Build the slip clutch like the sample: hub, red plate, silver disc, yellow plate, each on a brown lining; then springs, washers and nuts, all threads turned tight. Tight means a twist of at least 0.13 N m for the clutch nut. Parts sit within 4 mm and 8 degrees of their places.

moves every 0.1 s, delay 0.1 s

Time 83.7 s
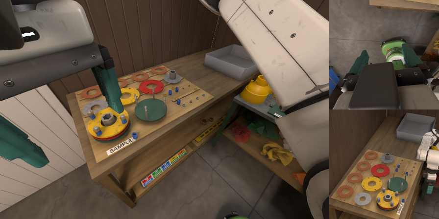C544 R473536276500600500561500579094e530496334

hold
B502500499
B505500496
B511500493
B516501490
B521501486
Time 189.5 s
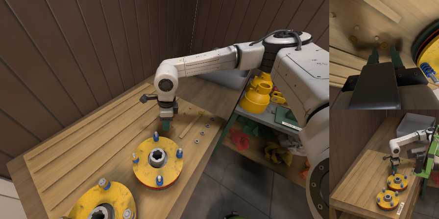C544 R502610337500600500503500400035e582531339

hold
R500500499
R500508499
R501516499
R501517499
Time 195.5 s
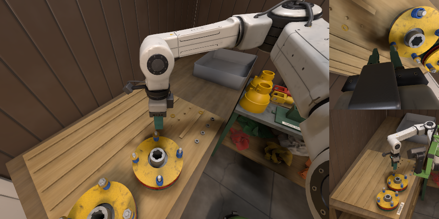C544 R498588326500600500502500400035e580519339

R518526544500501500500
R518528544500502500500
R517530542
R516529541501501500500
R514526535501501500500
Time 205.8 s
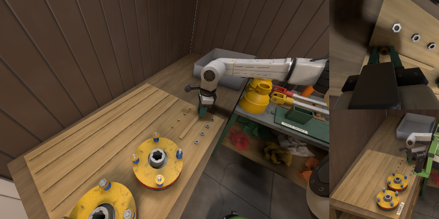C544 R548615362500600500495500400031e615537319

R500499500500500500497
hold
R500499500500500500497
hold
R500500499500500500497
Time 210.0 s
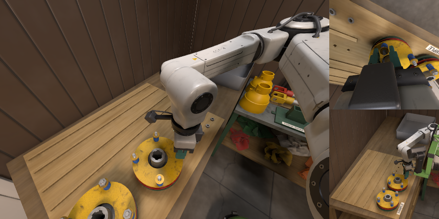C544 R513593297500600500494500400032e584522338

hold
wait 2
R500483500500494500497
R501465501500486500500
R503451502500477500500
R506449506500471500500
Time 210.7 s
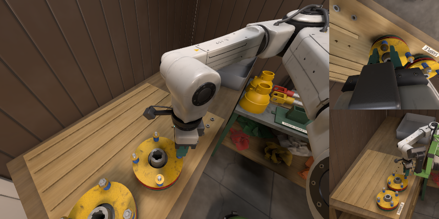C544 R514581298500600500512500401029e587514336

R515462515500467500500e531497486
R524483525500467500500e541515482
R527511528500467500500
R525534526500467499500
R522547523500466499500
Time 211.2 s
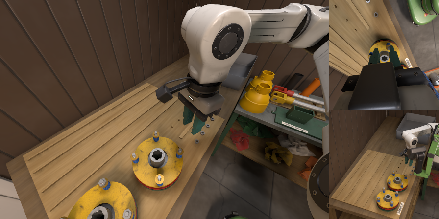C544 R523575308499600500561500421029e605523328

R520549521500466500500
R519550519500467500500
R517550518501468500500
R514544514501471500500
R511535511500477500500
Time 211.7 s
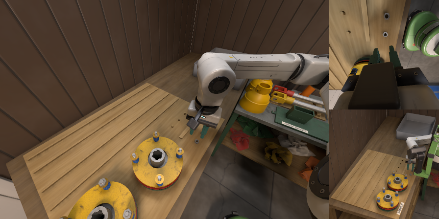C544 R533601318500600500595500469029e616540319

R507520507500487500500
R502507502501495500500
R500500500
R500499500500500500500
hold
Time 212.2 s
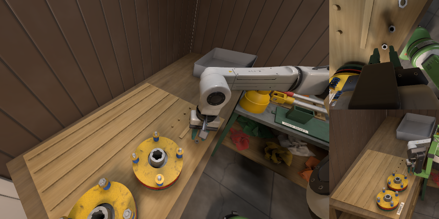C544 R535609321500600500599500485029e618542317

hold
R500509499
R500519498
R500520499
R500515500
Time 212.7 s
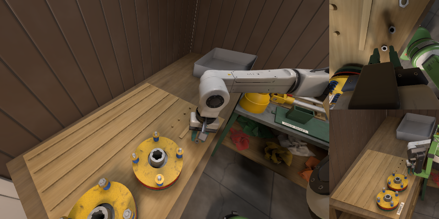C544 R535614320500600500599500485029e617545317

R500508500
hold
hold
R500499500500500500471
hold
hold
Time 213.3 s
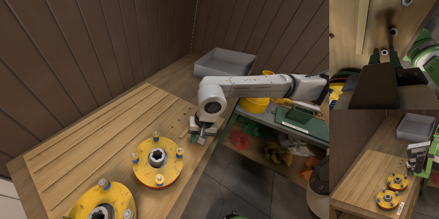C544 R535617320500600500599500485029e617546317

hold
hold
hold
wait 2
R494485497500492500500e495493506
R486470494500482500500e489484514
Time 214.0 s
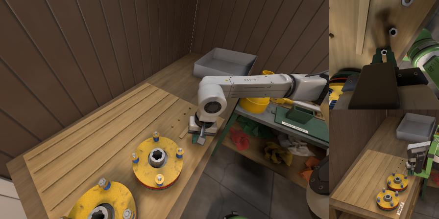C544 R535616320500600500599500486016e617545317

R474465488500472500500
R463467483500466500500
R455470480500462500500
R454473479500462500500
R453475478500462500500
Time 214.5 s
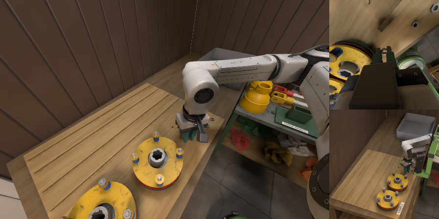C544 R518599312500600500591500542016e595534334

R452477478500462500500
R451479478500462500500
R450480478500462500500e433494515
R450481478500462500500e433495509
R451485478500463501500e436494503
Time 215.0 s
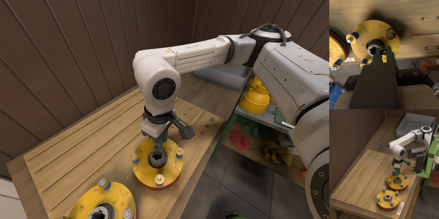C544 R492588301500600500542500591016e559528343

R457491480500468501500
R466495484500474500500
R481498491500485500500
R493500497
hold
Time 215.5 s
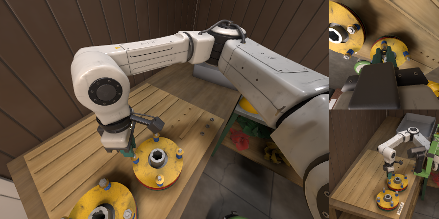C544 R475585293500600500498500600016e540527343

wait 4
R501500500
hold
hold
hold
R503503500500495500500
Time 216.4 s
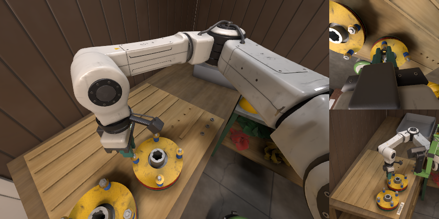C544 R475585293500600500498500600016e541527343

R506506500500491500500
R506509500500490500500
R503510500500492500500
R501509500500495500500
R500506500
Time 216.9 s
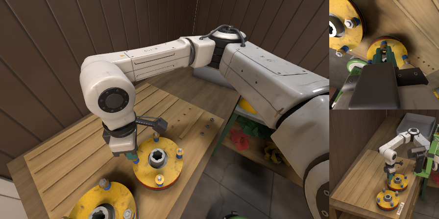C544 R477589293500600500485500599016e542530343

R500505500
R500505500
R500504500
hold
hold
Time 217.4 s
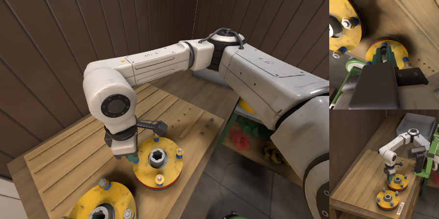C544 R477591293500600500485500599016e542531343

R500500500500525500500
R500500500500550500500
R500500500500561500500
R500500500500562500500
R500500500500562500500e502504501
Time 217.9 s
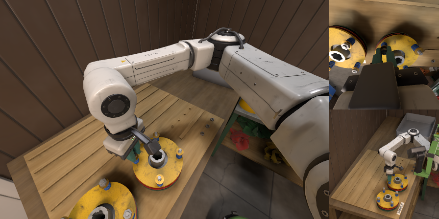C544 R477591293500600500568500573016e542531343

R500500500500562500500
R500500500500562500500
R500500500500562500500
R500500500500562500500
R500500500500562500500e502504501
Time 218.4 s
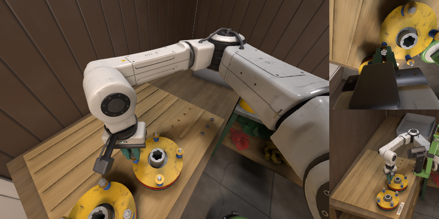C544 R477591293500600500595500470016e543531343

R500500500500562500500
R500500500500562500500
R500500500500562500500
R499500500500562500500
R499500500500562500500
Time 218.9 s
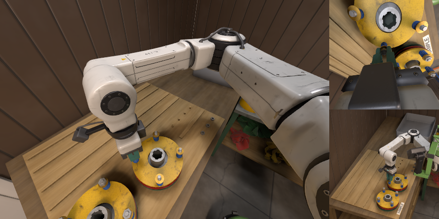C544 R477590293500600500525500403016e543531343

R499500500500562500500e500506500
R499500500500562500500
R499500500500562500500
R499500501500562500500
R500500501500562500500
